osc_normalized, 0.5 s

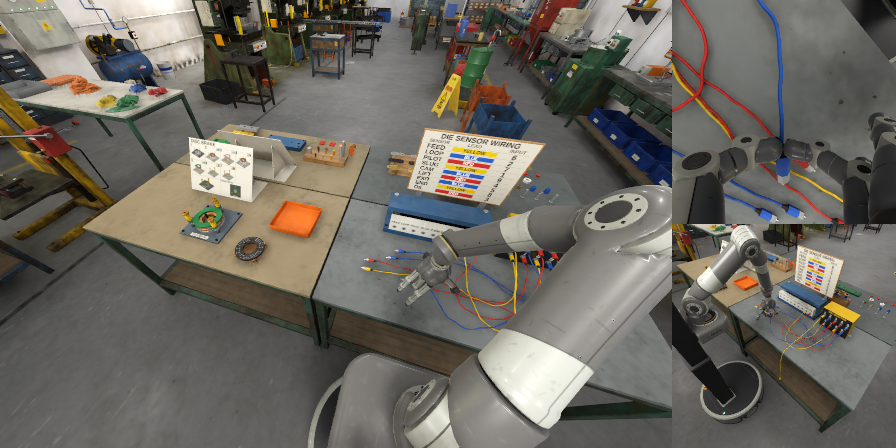R 517 -46 61, 4 -4 -100, -63 78 -6, 0, tips 0 -14 157, 30 103 173, 0 10 159, -30 101 174. Base. Camera 16 179 889, 64 19 -74, 29 -96 0

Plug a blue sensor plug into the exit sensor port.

[0.587, -0.357, 0.053, -0.073, -0.054, -0.528, 1.00, 0.000, 0.011, -0.003, 0.000, -0.040, 0.018, 0.000, 0.000, -0.001, 0.000, -0.007, 0.002, 0.000, 0.000, 0.000]
